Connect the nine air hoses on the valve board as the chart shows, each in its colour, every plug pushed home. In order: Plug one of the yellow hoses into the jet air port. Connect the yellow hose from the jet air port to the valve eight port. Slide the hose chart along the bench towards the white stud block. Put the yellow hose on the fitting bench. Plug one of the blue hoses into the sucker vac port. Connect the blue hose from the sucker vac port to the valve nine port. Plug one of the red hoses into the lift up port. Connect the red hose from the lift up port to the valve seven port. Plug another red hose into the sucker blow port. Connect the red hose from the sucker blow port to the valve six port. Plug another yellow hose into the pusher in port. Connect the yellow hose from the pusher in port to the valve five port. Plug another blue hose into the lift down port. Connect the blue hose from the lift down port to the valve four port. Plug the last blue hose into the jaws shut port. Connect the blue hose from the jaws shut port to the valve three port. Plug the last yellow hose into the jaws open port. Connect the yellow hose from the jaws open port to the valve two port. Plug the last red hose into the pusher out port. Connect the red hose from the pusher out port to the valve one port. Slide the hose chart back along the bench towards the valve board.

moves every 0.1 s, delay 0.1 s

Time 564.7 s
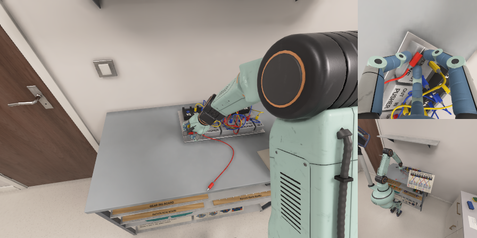C547 R516650366470591529485466593024t500480647i519510647m484509646e544526293

R503503499510492518500
R503503500513490520500
R503503500514488521500m496499502
R503504499514486523500
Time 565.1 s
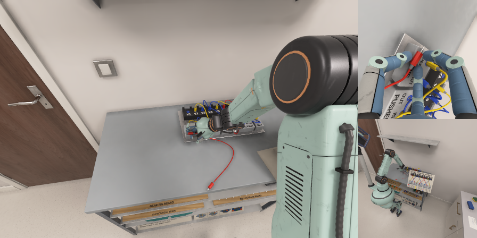C547 R517650365446575537487449585023t500481647i517510647m484511646e551529297

R503504499515484523500
R503505499515483523500m497498501
R503506498514481522500
R503506497513481519500m498498500
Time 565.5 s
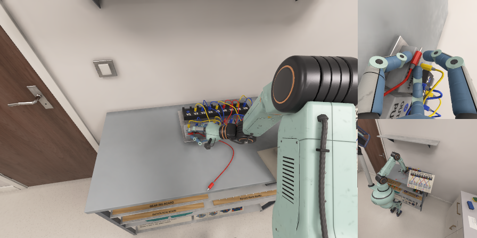C547 R518651365418545535490428569024t500481647i517510647m482511648e561542309

R501504497508488511500m499497500
hold
Rm500496499
R500501499499499501500
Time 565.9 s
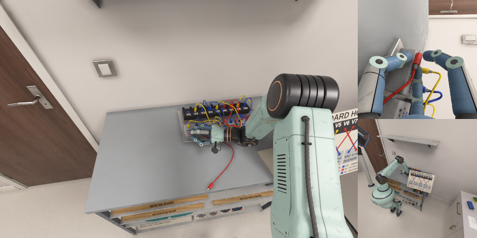C547 R518652364407527524492419557024t500481647i517510647m482511648e567554316

Rm501496499
Rm501496499
Rt500506499i494497499m505495499
Rt500506500m505496500
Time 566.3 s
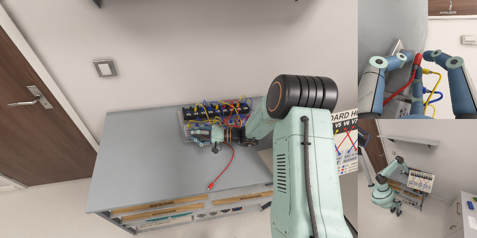C547 R518652364406526524492419558023t500481647i517510647m483511647e567555316

Rm505496500
Rt500505500i496497500m505496500
Rt500505500i496498500m505496499
Rt500501500i499500500m502498499
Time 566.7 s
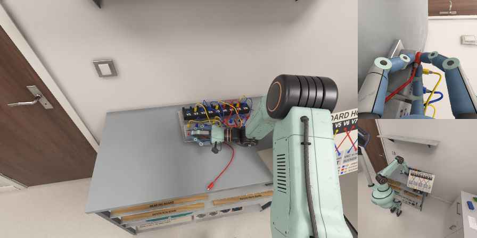C547 R518652364406526524492419558012t500487647i512507646m488508648e567555316

Rt500504497i494497496m507495495
Rt500508495i489494493m512492492
Rt500512493i486492491m515490490
Rt500508496i491495495m509493495
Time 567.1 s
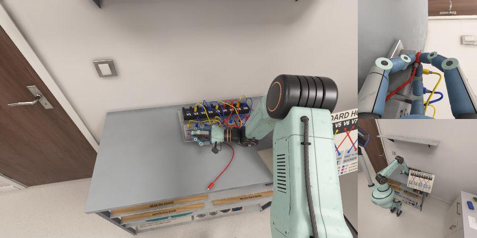C547 R518652364406526523492419558009t500488647i511506646m489508647e567555316

hold
hold
R500487498495492495500
R500475497489484490500
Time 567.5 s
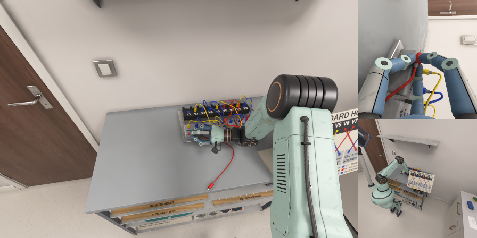C547 R518652364406526523492419558008t500488646i510506646m489507647e567555316

R500472497486479484500m510493494
R499475497486478480500t500509496i490494494m512492493
R499477498488479476500t500510495i489493493m513491492
R499477499490481473500i488493493
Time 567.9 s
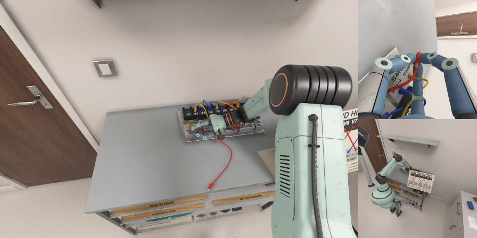C547 R518642361412547491459436565008t500488646i510506646m489507647e562546311

R501476500494484470500
R503476502499486468500t500511495
R506479505503488467500
R509483509507490468500
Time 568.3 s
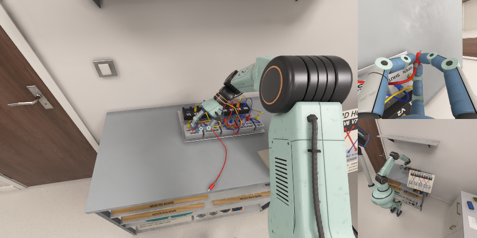C547 R520633360444576467423467555008t500488646i510506646m489507646e553539307

R512489512512492469500
R513493514517493470500
R513497515521494472500
R514500515524495476500
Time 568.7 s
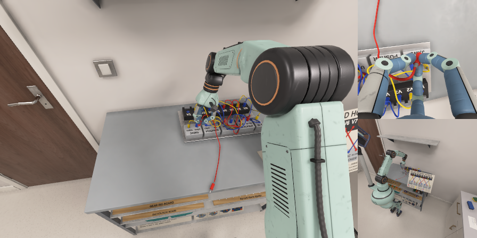C547 R527628366488597477409499542008t500489647i510506646m489507646e544533300

R515506516525496481500
R515514518522496486500
R512530518514497492500
R507540515
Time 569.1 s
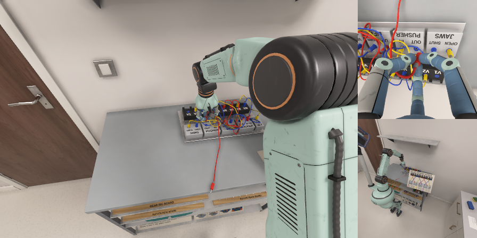C547 R534631374517598511409512539008t500488647i510506646m489507646e541527293

R504531512
R503513509
R502502504t500509495i490494494m511492494
Rt500507496i492495495m509494495
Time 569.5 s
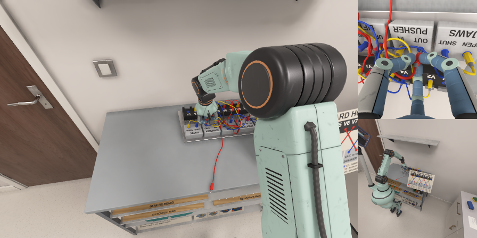C547 R537643379519597515408512538008t500489647i510506646m489507646e540532299

hold
Ri492495496
R500501500t500508496
R500503501
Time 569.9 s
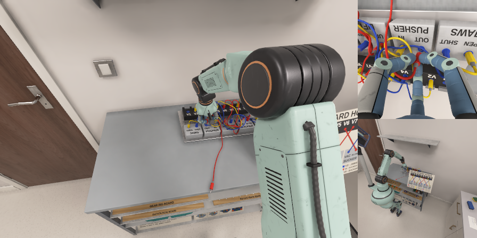C547 R537643380519597516408512538008t500488646i510506646m489507647e540533299

R500504501
R500504501
R500504500
R500504500
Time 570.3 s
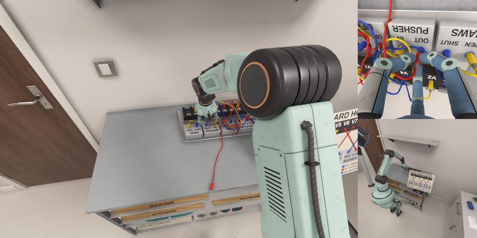C547 R537644380519597516408512538009t500488646i510506646m489507647e540533300

R500504500
R500504501
R501505500i491495495m511493494
Rt500509496i490494494m512492493
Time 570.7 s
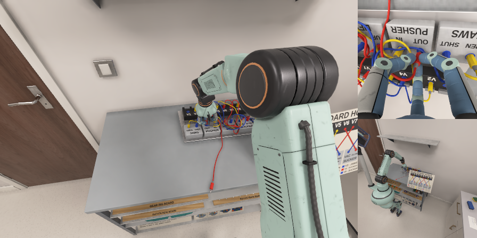C547 R537645380519597516408512538008t500488646i510506646m489507647e540534301

Rt500510495i488493493m513491492
R500503500t500511495m514491492
hold
Rt500513493i485492490m517489489
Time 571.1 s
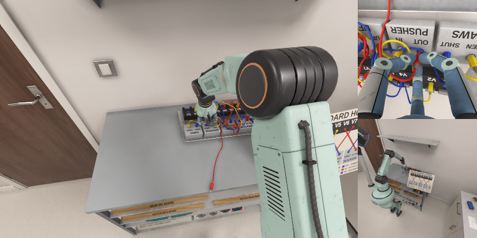C547 R537646380519597516408512538008t500488646i510505645m489507646e540534301

Rt500520488i477487483m525485481
Rt500522486i474485480m527483478
R501505500
R501508500m527483478
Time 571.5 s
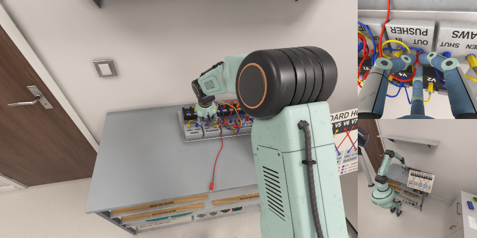C547 R537646380519597516408512538007t500489646i509505645m490507646e540534301

R500510500
R500510500
R501512500
R501514501
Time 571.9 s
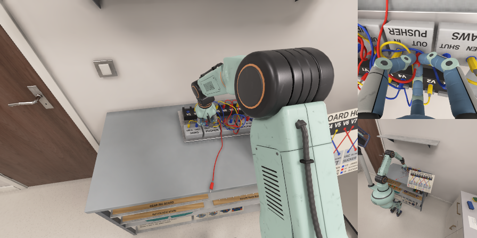C547 R536648380519597516408512538006t500489646i509505645m490507646e539535302

R501513501
hold
R501506501
R501503501
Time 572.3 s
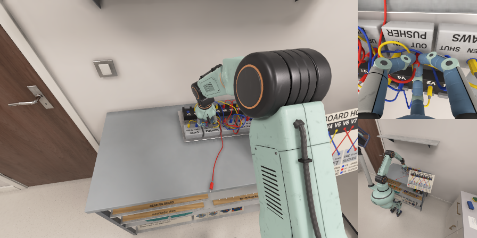C547 R536649380519597516408512538006t500489646i509505644m490507645e539535303

R501503501
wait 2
R501503501t500518489i478488484m523486483
R501502501t500503496i494497494m507495493
Rt500485500i512508501m488506500
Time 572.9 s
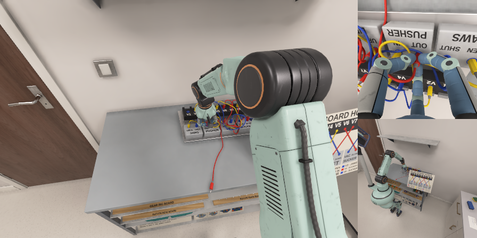C547 R537648380519597516408512538007t500488646i509505645m490507645e539535302

R501500501t500479501i519512502m481510501
R501495500t500477502i521513503m479511502
R500489499t500488501i518511502m487507502
R499482499t500497501i512507501
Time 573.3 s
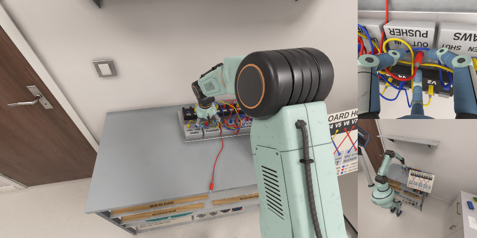C547 R537647380519597516408512538047t500467646i527515646m473516646e540535302

R499476500500501500500t500501500m500500501
R500472500501507501500i499499500
R500471500501514503500t500501500i495497500m501499500
R500478500502523505500i494497500
